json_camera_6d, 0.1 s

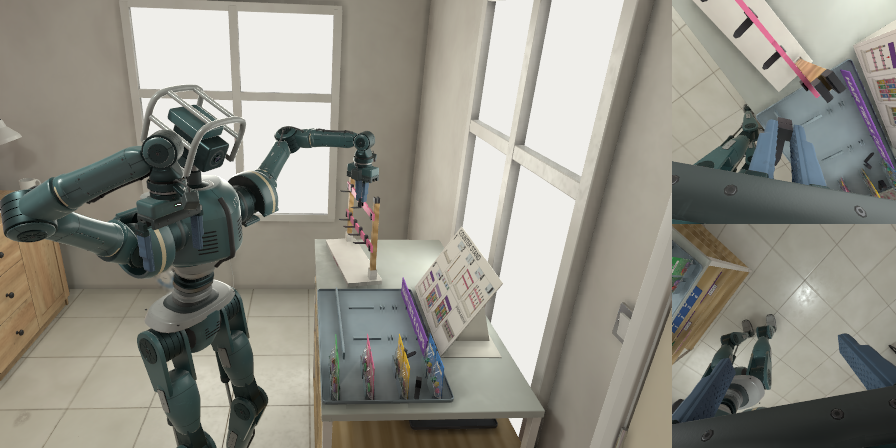R -318 57 938, -3 92 38, -52 31 -79, 110. L 92 -95 1723, -3 92 39, 74 28 -61, 15. Base. Camera 933, 3 -92 -38
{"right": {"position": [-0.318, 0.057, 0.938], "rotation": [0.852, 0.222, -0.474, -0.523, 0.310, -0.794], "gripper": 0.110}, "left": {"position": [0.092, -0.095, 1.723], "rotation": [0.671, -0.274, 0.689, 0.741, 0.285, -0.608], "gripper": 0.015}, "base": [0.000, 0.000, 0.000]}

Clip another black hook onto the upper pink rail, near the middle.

{"right": {"position": [-0.318, 0.057, 0.938], "rotation": [0.852, 0.222, -0.475, -0.523, 0.309, -0.794], "gripper": 0.110}, "left": {"position": [0.083, -0.111, 1.754], "rotation": [0.784, -0.239, 0.573, 0.620, 0.322, -0.715], "gripper": 0.000}, "base": [0.000, 0.000, 0.000]}
